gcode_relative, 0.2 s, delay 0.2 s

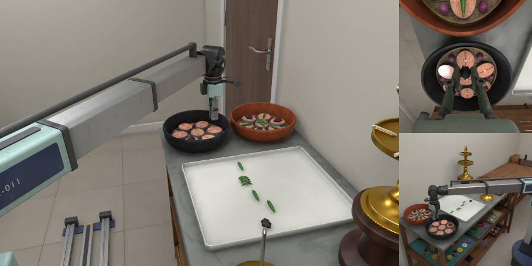R 776 -659 99, 0 0 -100, -100 0 0, 22. Base. Camera -326 -384 647, 86 -17 -48, -21 -98 -3

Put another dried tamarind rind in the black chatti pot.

G91 G1 X-0.1 Y0.0 Z-19.7 A0.0 B0.0 C0.0 S19.4
